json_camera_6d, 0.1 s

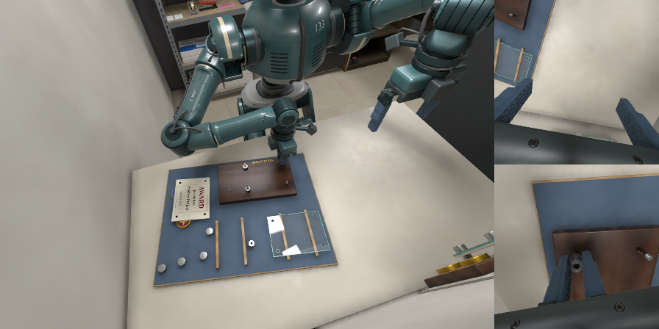R 120 -21 773, 8 59 81, 27 77 -58, 16. L 331 -101 486, 8 58 81, 96 -26 9, 110. Base. Camera 685, -8 -58 -81
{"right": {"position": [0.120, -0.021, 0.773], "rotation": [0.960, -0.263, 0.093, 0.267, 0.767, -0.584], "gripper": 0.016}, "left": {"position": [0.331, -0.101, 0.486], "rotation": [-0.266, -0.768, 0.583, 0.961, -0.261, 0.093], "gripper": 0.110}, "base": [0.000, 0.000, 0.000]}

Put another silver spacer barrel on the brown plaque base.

{"right": {"position": [0.121, -0.019, 0.776], "rotation": [0.960, -0.263, 0.092, 0.266, 0.767, -0.584], "gripper": 0.000}, "left": {"position": [0.331, -0.101, 0.486], "rotation": [-0.265, -0.768, 0.583, 0.961, -0.261, 0.093], "gripper": 0.110}, "base": [0.000, 0.000, 0.000]}
